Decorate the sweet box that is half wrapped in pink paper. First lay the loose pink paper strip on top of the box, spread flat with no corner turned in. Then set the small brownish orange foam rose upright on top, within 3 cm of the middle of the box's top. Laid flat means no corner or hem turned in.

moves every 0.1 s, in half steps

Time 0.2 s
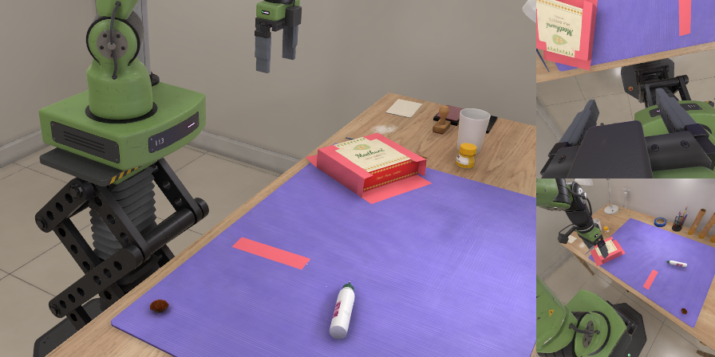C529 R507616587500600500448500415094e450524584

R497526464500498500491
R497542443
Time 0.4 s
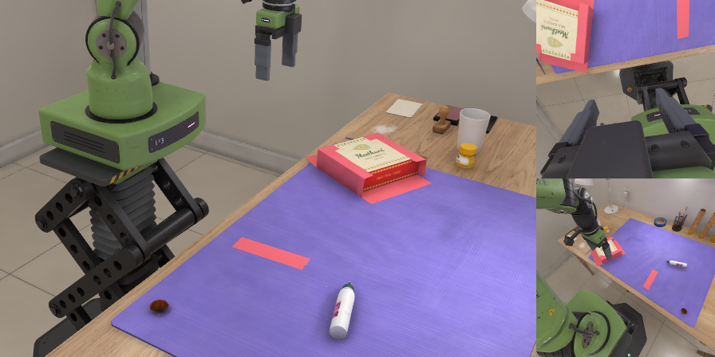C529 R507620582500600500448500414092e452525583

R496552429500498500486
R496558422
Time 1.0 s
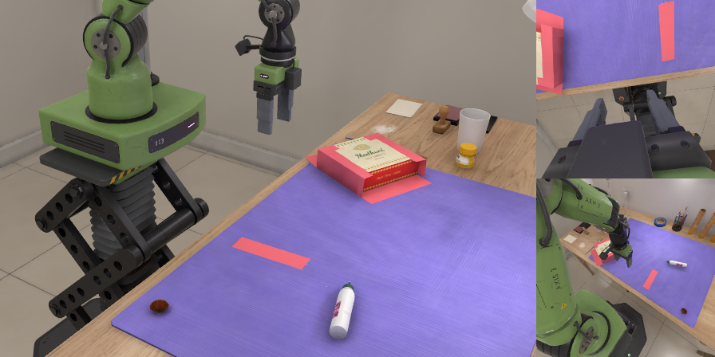C529 R506640556499600500450500413067e465532574

R497560418500498500495
R496560420501498498500
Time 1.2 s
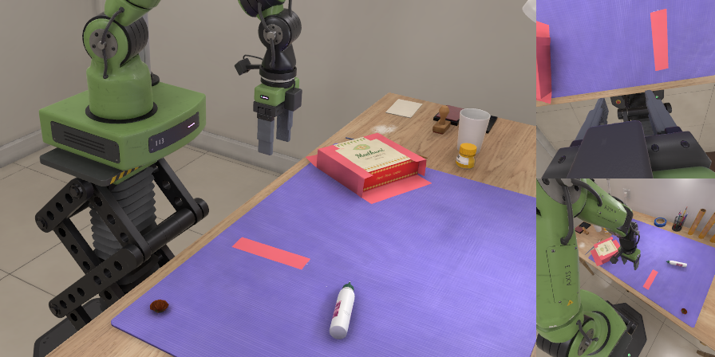C529 R506647548499600500451500413062e470536569

R496560420501498498496
R496560422
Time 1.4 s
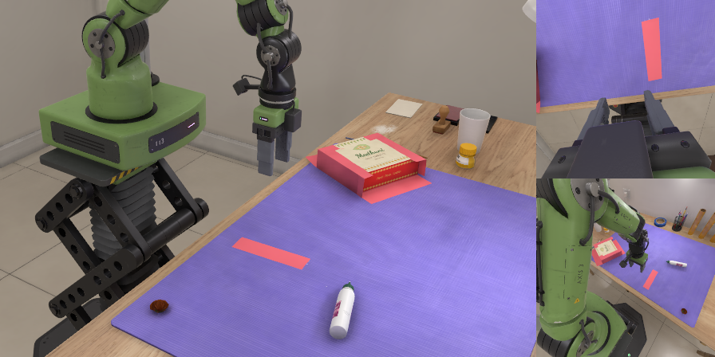C529 R506654539500600501452500413058e475541563

R495564424498498499495
R496566429
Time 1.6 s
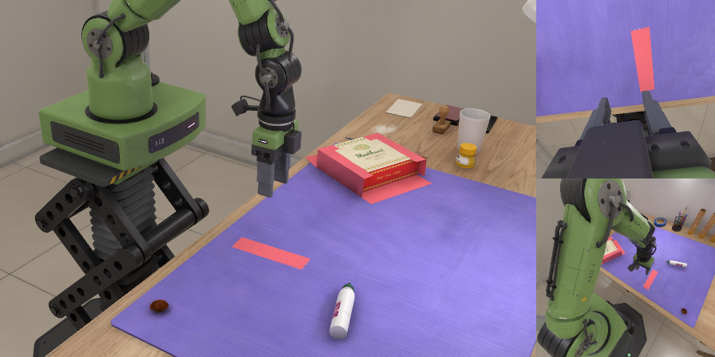C529 R506661531499600500452500412053e479547558

R497566433498498499500
R497562441501498498500
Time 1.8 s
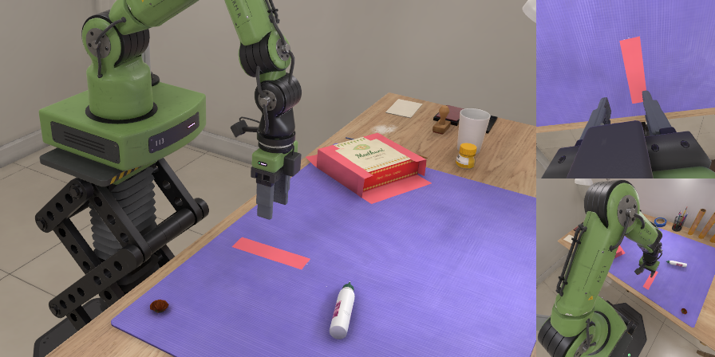C529 R506669524499600500453500412053e482554552

R498552454501498498500
R497534472
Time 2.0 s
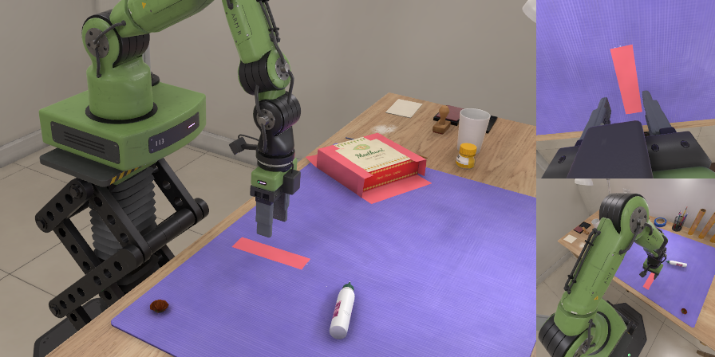C529 R506674519500600501454500411053e484559547

R499512489
hold
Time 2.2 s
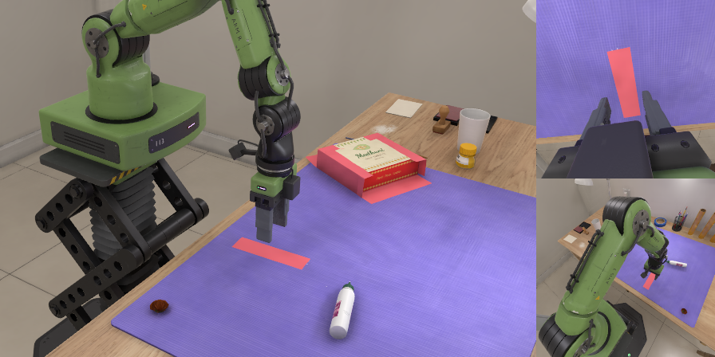C529 R506675519500600500454500411053e485561546

hold
R498498501
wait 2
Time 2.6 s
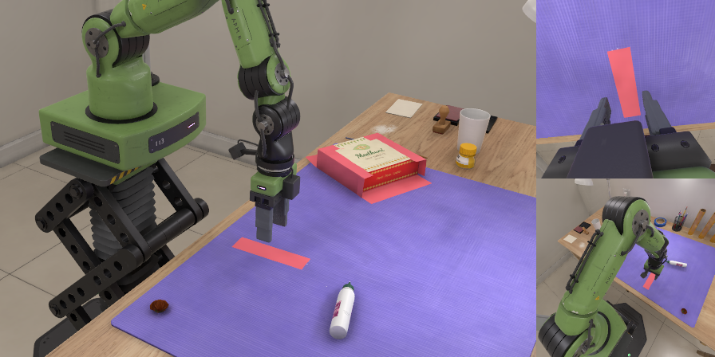C529 R506675519500600500454500411053e485561546

R498496501
hold
hold
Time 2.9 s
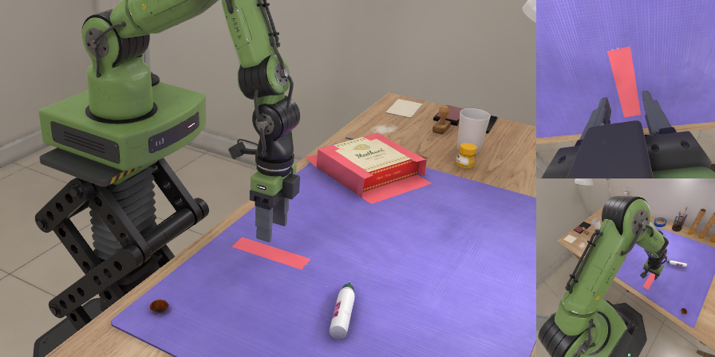C529 R506675519500600500454500411053e485561546

R498500499
R498516499
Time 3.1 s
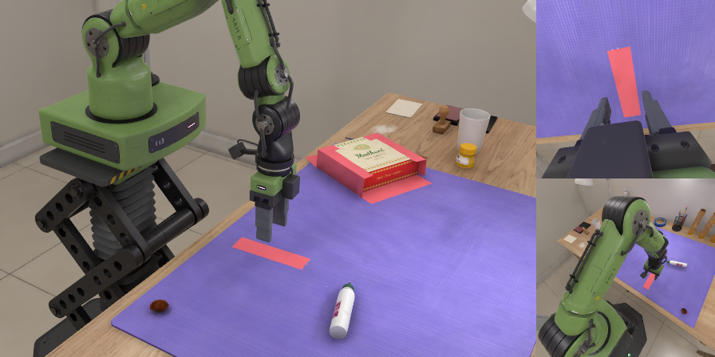C529 R506675519500600500454500411053e485561546

R499532498
R499542496
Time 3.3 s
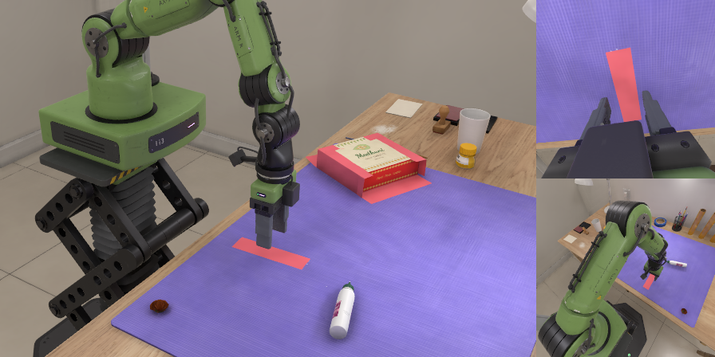C529 R506680519500600500454500411053e486564545

R497544497
R497534497
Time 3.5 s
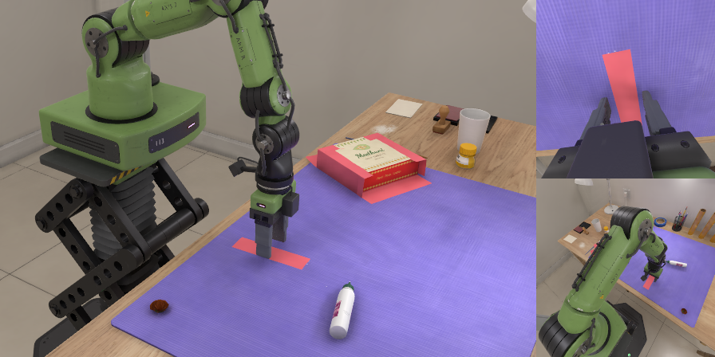C529 R506685518500600500454500411053e487568543

R498522499
R498510501
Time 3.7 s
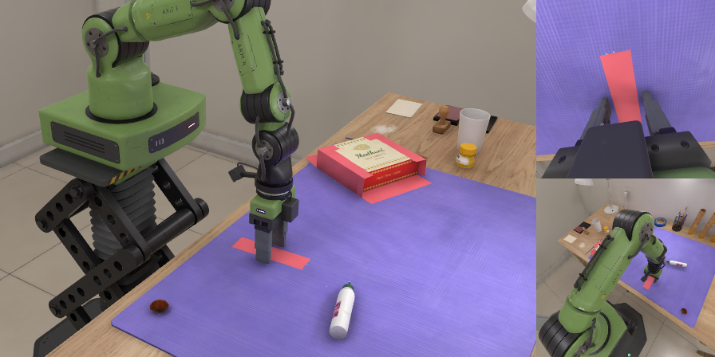C529 R506687518500600500453500411053e488570542

hold
hold
R498498499500500500493
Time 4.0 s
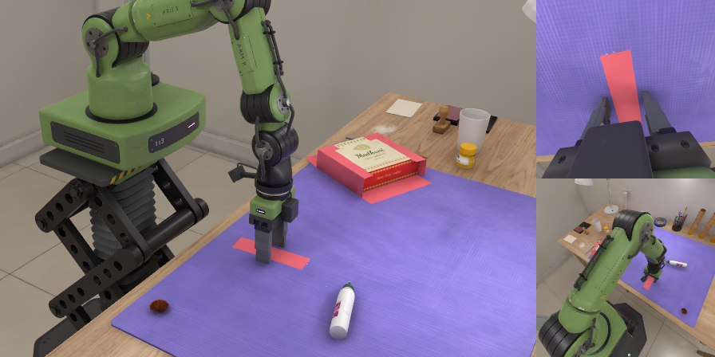C529 R506687518500600500454500411053e488570543

hold
hold
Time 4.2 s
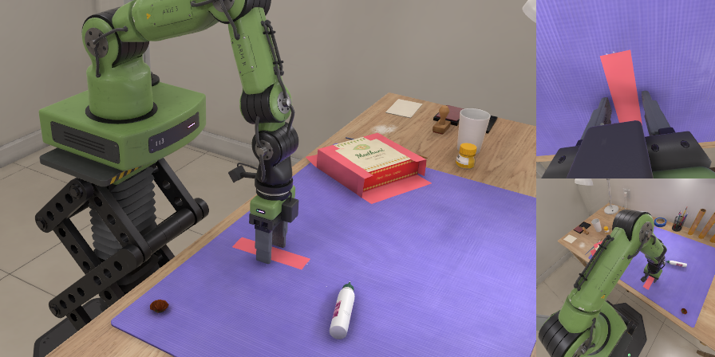C529 R506687518500600500454500411046e488570543

hold
R498498499500500500485
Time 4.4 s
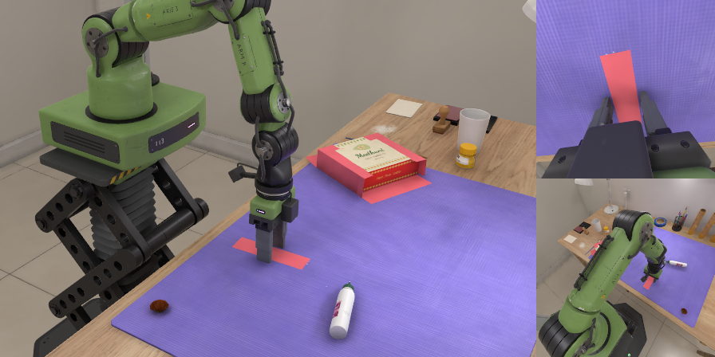C529 R506687518500600500454500411040e488571542

hold
hold
hold
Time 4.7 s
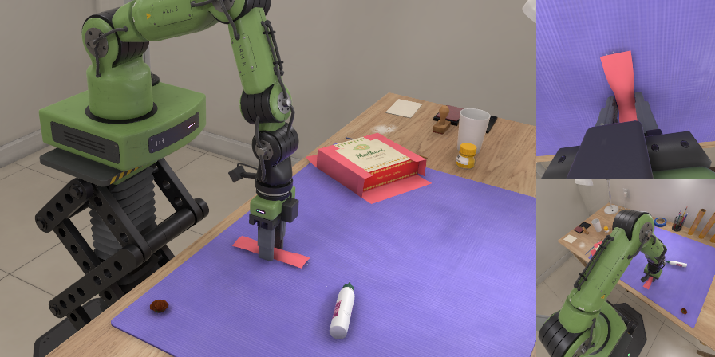C529 R506687518500600500454500411031e488571542

R498494501
R499476502
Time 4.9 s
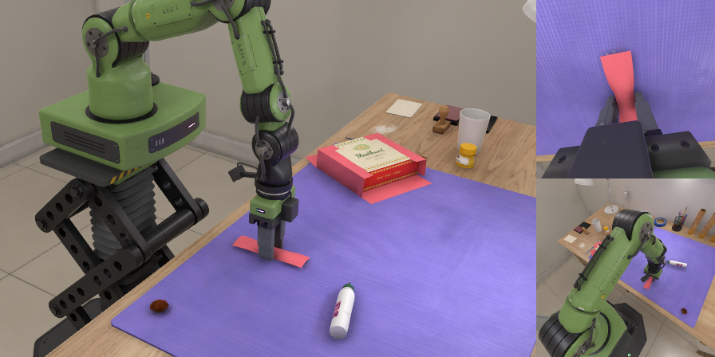C529 R506686518500600500454500411031e488570543

R499456502
R504440509
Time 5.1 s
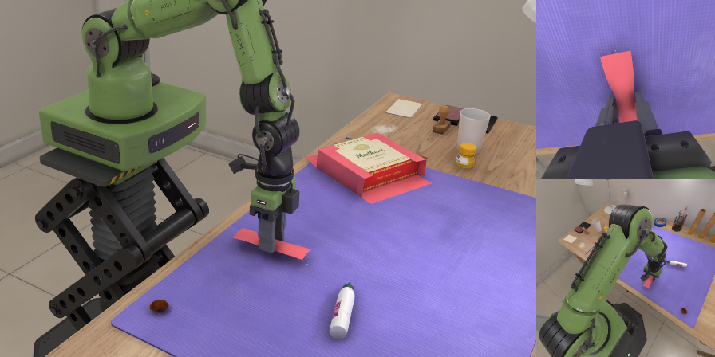C529 R506681519500600500453500411031e487567544

R508432517
R516440527
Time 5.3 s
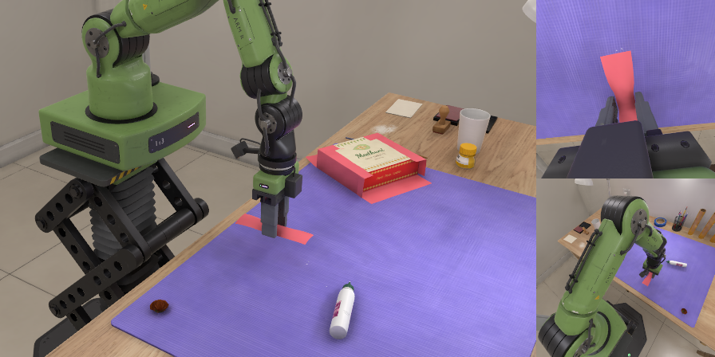C529 R508673521500600500453500411031e485561547

R518456532
R513476522
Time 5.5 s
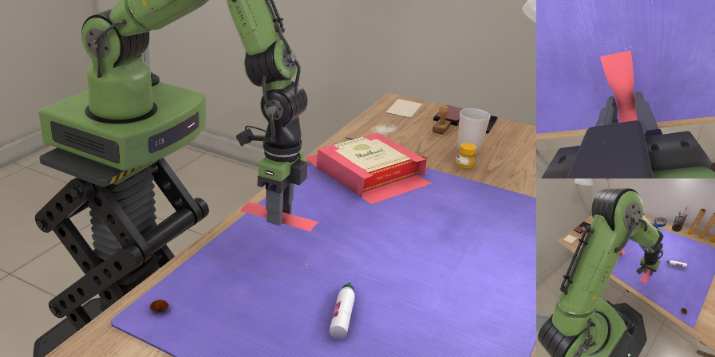C529 R510669524500600500454500411031e484557550

hold
hold
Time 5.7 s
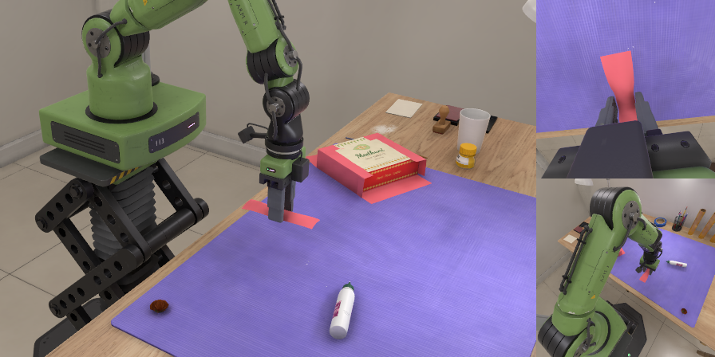C529 R510669525500600500453500411031e484557551

R498498499
R501496504500498500500
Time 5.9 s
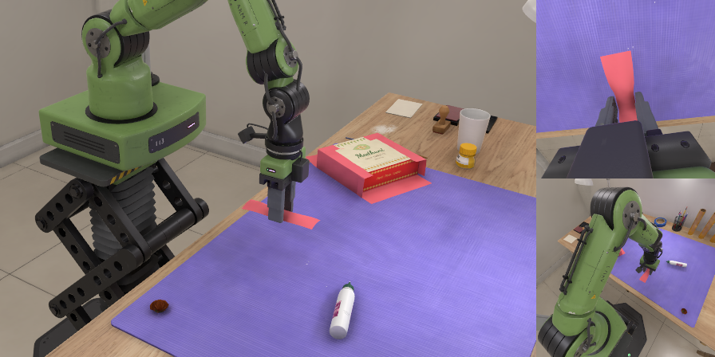C529 R510669525500600500454500411031e484557550

R514488524500490500500
R530480549500480500500
